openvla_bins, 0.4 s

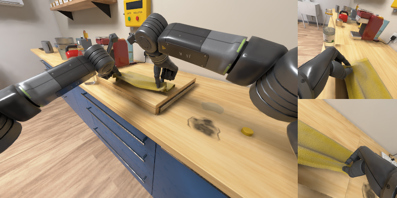R 51 -63 486, -8 81 58, 66 -39 64, 0, tips 16 36 125, 16 54 126, 6 45 63, -10 43 56, -22 42 51. L -166 -132 590, 40 23 89, 84 31 -45, 0, tips 16 -34 124, 17 -51 125, 6 -45 63, -10 -41 57, -22 -42 51. Head -4 16. Camera 294, 2 -85 -53

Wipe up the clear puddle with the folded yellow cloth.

133 113 124 128 127 127 0 128 128 128 128 128 128 128 128 128 128 128 128 128 128 128 129 114 120 134 134 131 0 128 128 128 128 128 128 128 128 128 128 126 126 128 128 128 128 128
